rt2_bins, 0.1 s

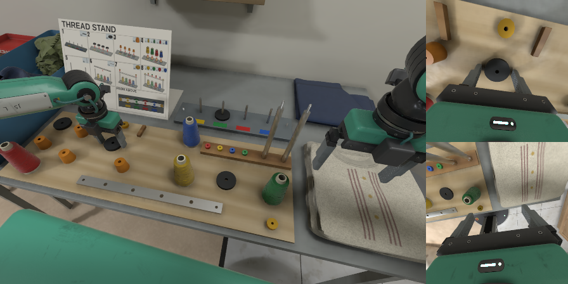R 393 -165 216, 0 0 -100, 3 -100 0, 110. L 457 462 23, 0 0 -100, 4 -100 0, 70. Base. Head 15 50. Camera 129 38 536, 62 15 -77, 25 -97 1

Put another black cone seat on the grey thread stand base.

0 128 128 128 128 128 128 0 128 128 128 128 128 128 146 128 128 128 128 128
